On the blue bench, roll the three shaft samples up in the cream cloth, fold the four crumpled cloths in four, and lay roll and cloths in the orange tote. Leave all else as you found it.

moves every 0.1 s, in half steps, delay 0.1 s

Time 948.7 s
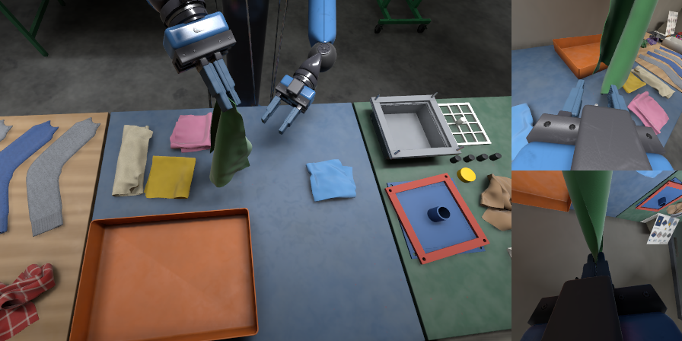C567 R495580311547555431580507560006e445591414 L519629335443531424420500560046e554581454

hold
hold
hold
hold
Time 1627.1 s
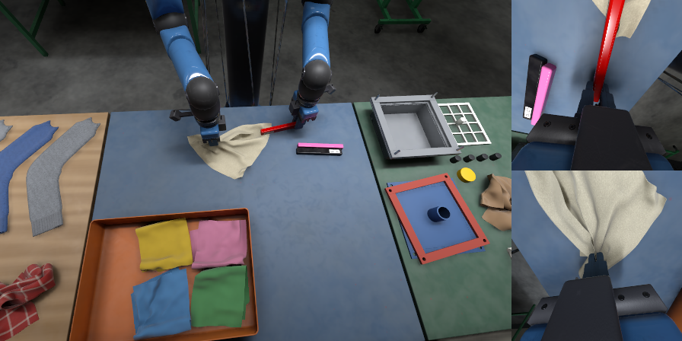C567 R475667343500600500516500401002e445619416 L548673367500600500472500596015e557612446

R497500499
hold
R500500500
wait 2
L507498497
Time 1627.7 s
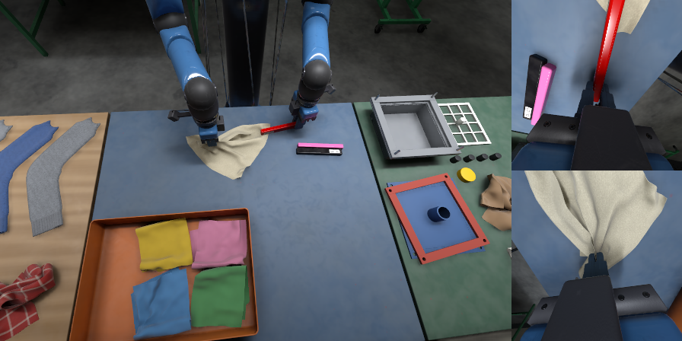C567 R475667343500600500516500401002e445619416 L548673367500600500472500596015e557612446

L519496494500504500500
L531494492500506500500
L540494488500508500500
L545494484500512500500
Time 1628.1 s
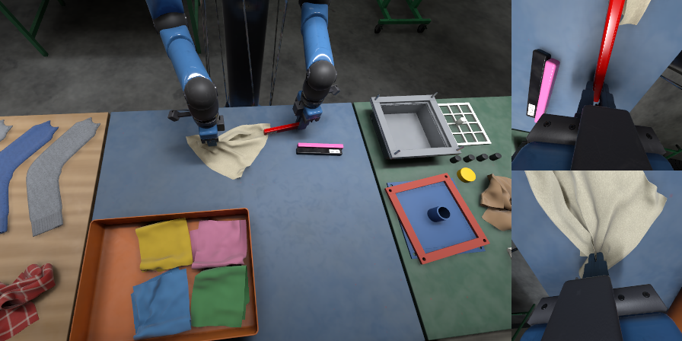C567 R475667343500600500516500401002e445619416 L552672366500600500474500597015e554613446

L545496482499512498500
L544498480499512498500
L544500480500514500500
L545500478500514500500
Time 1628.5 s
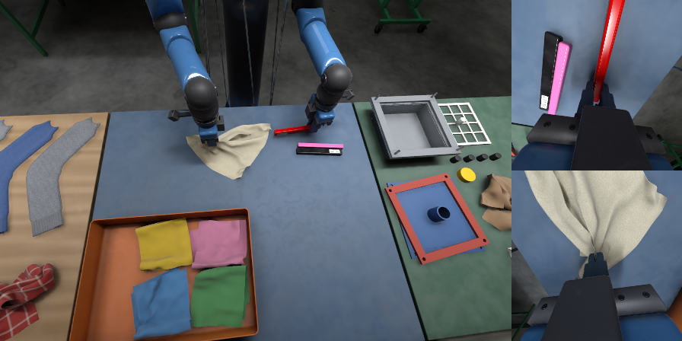C567 R475667343500600500516500401002e445619416 L563672361500600500484500599015e548615439

L545500478499512498500
L543500478499512498500
L544500480500514500500
L544500480502514499500
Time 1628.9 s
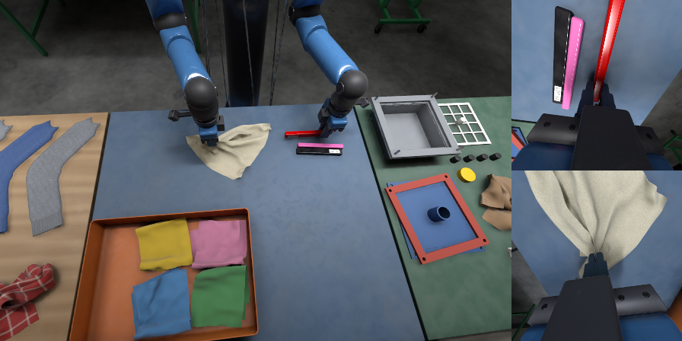C567 R475667343500600500516500401002e445619416 L572672357500600499493501600015e547616433

L541500479500512500500
L530506484
L518510491499502498500
L507508497
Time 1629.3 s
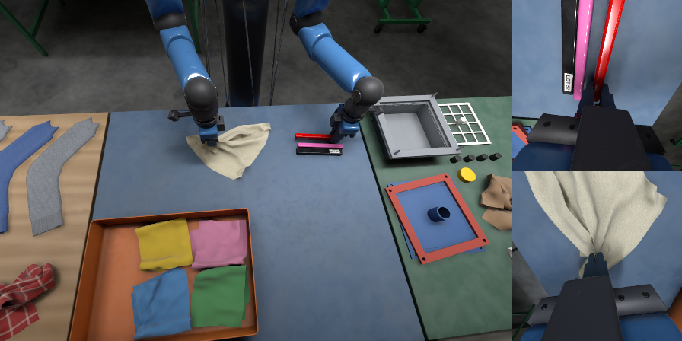C567 R475667343500600500516500401002e445619416 L580673353499600500501500600015e547617426

L500506500
hold
hold
hold
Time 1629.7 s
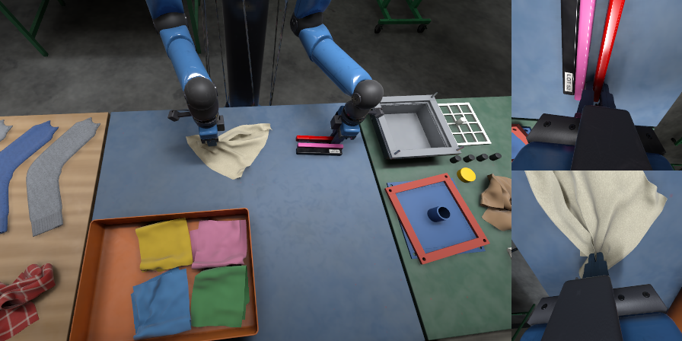C567 R475667343500600500516500401002e445619416 L581674352501600499501501600015e548618425

L501500502500500500510
L501500502500500500505
hold
hold
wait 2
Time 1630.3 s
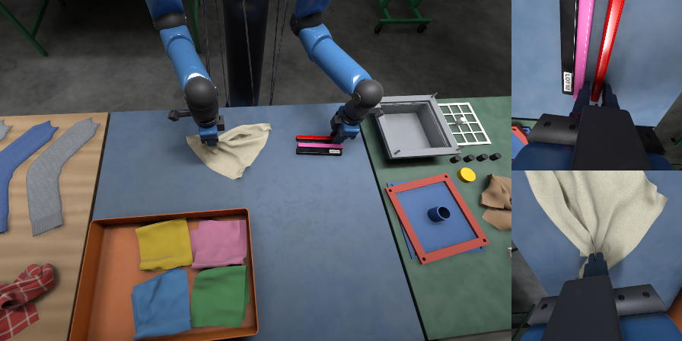C567 R475667343500600500516500401002e445619416 L581674353501600499501501600025e547618426

hold
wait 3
L500498500
hold
L500490500
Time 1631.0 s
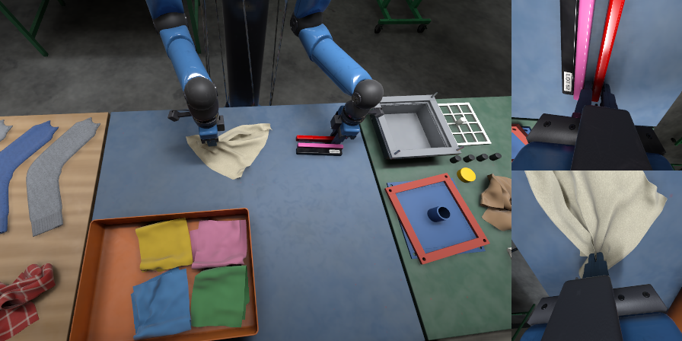C567 R475667343500600500516500401002e445619416 L581674353501600499501501600020e547618426

L500476500
L500468500
L500466500
L500474500
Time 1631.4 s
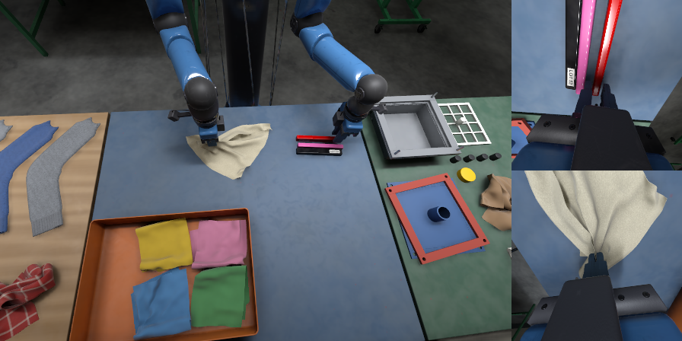C567 R475667343500600500516500401002e445619416 L581669353501600499501501600020e548618425

L500488500
hold
hold
L490496496501502502500
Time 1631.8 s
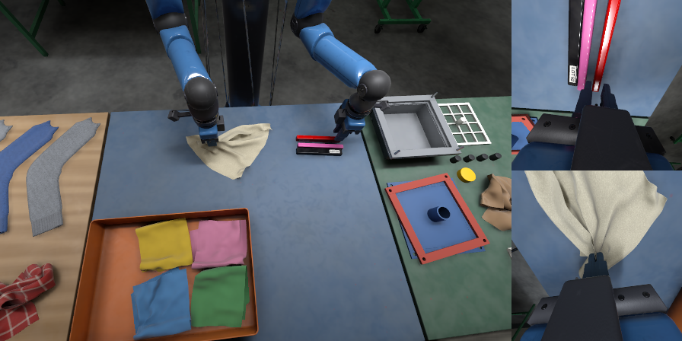C567 R475667343500600500516500401002e445619416 L581666352501600499501501600020e548618425

R500500500497502499500 L477492492500506500503
R500500500497502497500 L464486486500510500500
R500500500496502495500 L451482479500512500507
R500498500493504494500 L434480468500516500500
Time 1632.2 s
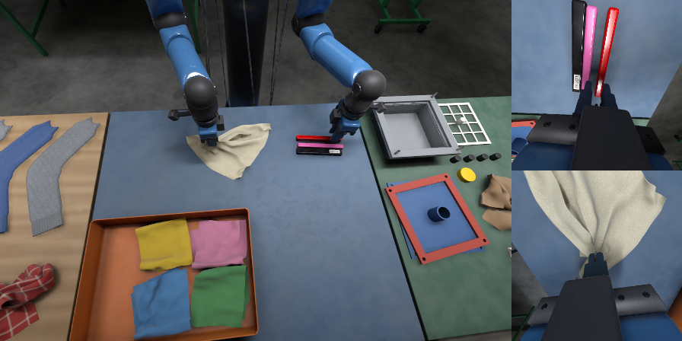C567 R475667343501600499515498401002e444618417 L575664350500600500507500600020e549618425

R500498500493506492500 L419480464500520500503
R500500500493506492500 L413488460500524500500
R500500500493504492500 L412496458501524502503
R500500500491504493500 L411498456501524502500
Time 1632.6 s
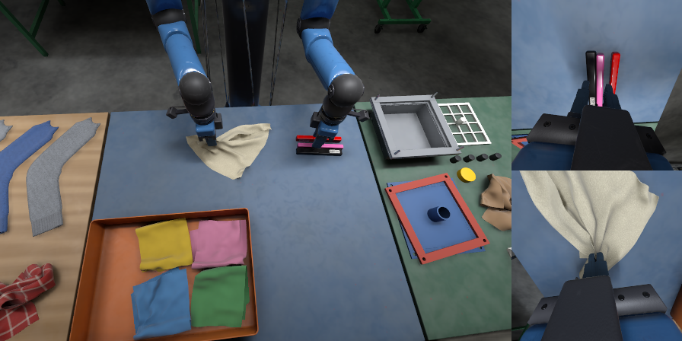C567 R475667343507600493510492401002e443618421 L558661342501600500522500597032e552618422

R500500500491506495500 L412500458501526502500
R500500500493506492500 L412502458499526503500
R500500500493504492500 L411500456499526503504
R498500501493504492500 L411500456500526500500
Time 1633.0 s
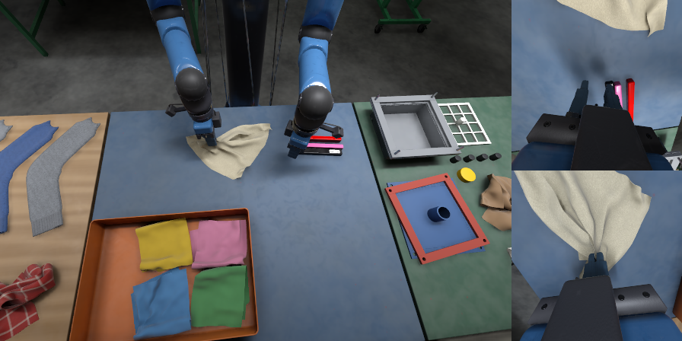C567 R475667343512598487506486401002e441618425 L538661333501600500540500591036e553619411

R500498500493506492500 L411500456500524500503
R500500500493506492500 L412500458499524503500
R500500500491506493500 L412502458499526503500
R500498500491506495500 L413510461501526502500
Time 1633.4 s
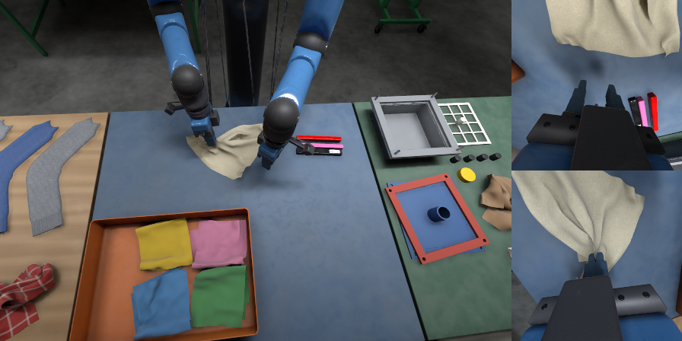C567 R475667343516597480501480402002e440617429 L519661324501600500557500582039e548617399

R500498500493504494500 L414518468500522500500
R500500500493504494500 L428528477498518501500
R498500501493504494500 L445532486499514503500
L463524493501508502500
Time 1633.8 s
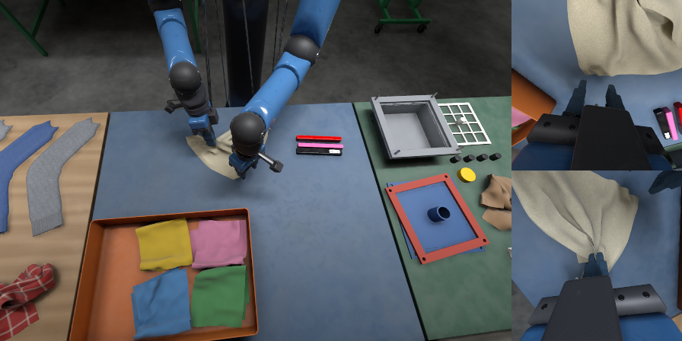C567 R475667343520595474497475403002e439616433 L502666317501600500569500572039e540614388

L478516498500506500500
R503500501499500498500 L488508498
hold
R500500500
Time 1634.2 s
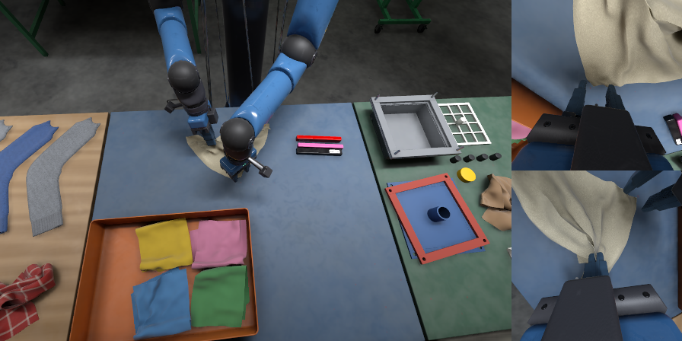C567 R475667343521594473496473404002e439616435 L497669317501600500572499569039e537613386

hold
L501500502
L496506506
L491514510
L490518513
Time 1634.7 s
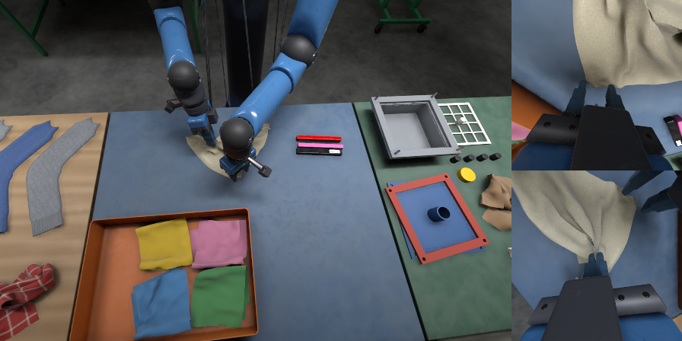C567 R475667343521594473496473404002e439616435 L497670318501600500572500569039e537613386

L489516511
L491516510
L491514510
L494510507
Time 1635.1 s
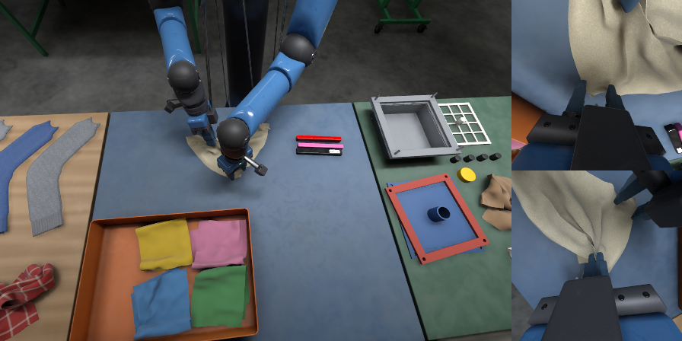C567 R475667343521594473496473404002e439616435 L494675320501600500572499570039e537613388

L497508503
L500506500
L500506500
hold
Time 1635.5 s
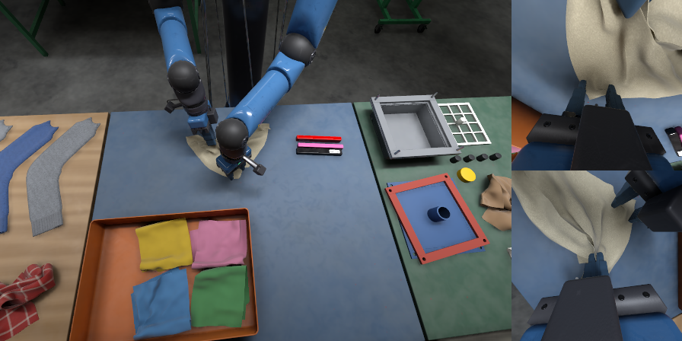C567 R475667343521594473496473404002e439616435 L494675320501600500572500569039e537613388

hold
L500508500501500502492
hold
hold
hold
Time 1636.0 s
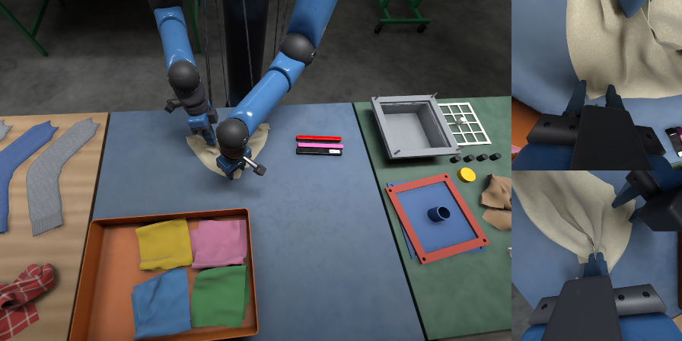C567 R475667343521594473496473404002e439616435 L494675320500600500572500569032e537613387

hold
hold
L500506500500500500493
hold
hold
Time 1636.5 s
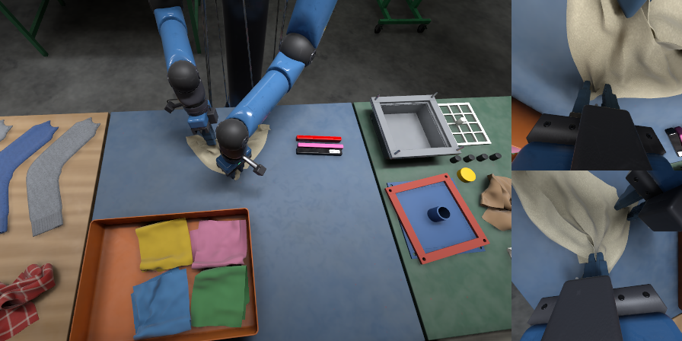C567 R475667343521594473496473404002e439616435 L494675320501600500572499569025e537613387

hold
L501508502498500501493
hold
hold
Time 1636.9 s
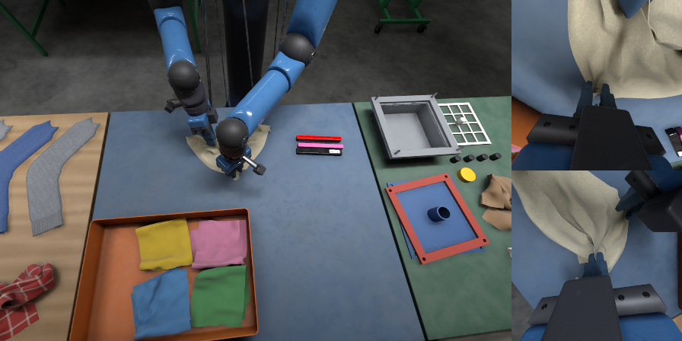C567 R475667343521594473496473404002e439616435 L494675321501600499572500569018e537613388

hold
L500508500503500501493
hold
hold
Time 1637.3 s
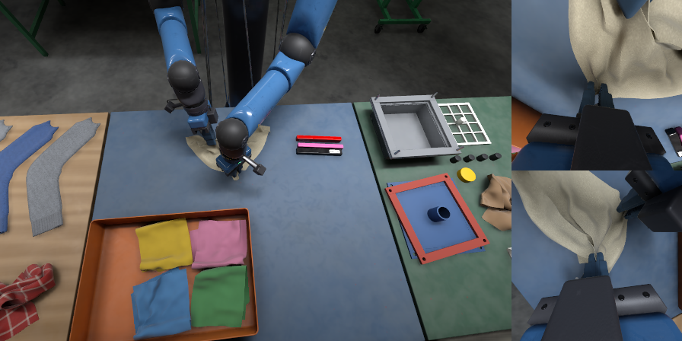C567 R475667343521594473496473404002e439616435 L494675320500600500572500569012e537613388

hold
L503508501500500500494
L503508501500500500494
hold
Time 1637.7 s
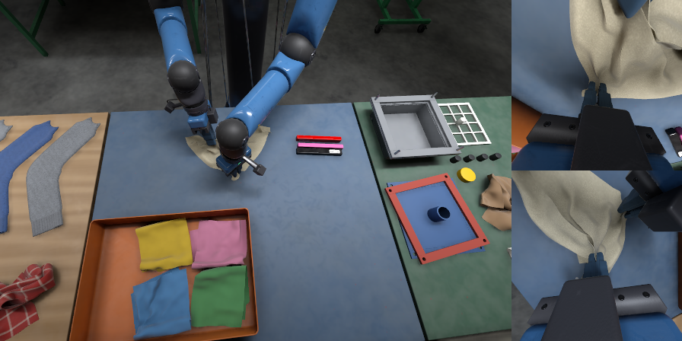C567 R475667343521594473496473404002e439616435 L494675320500600500572500569008e537613388

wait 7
R500500500 L503506501
R498500501 L502502499
R495500504 L504498499
R494500507 L507496495
R494500507 L509496494
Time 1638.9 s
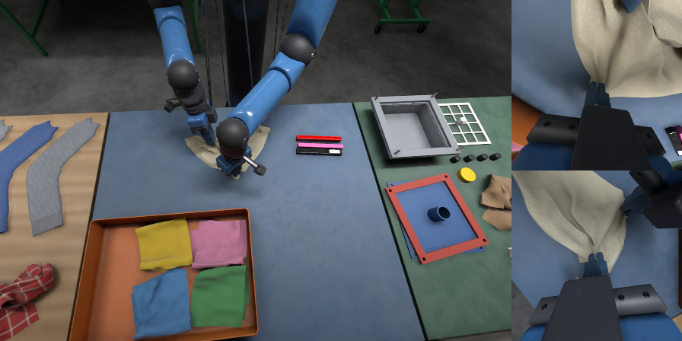C567 R474667344521594473496473404002e439616435 L494675320500600500572500569003e537613388

R494500507 L508494493
R492500507 L509496490
R492500507 L509498490
R492500507 L509498490
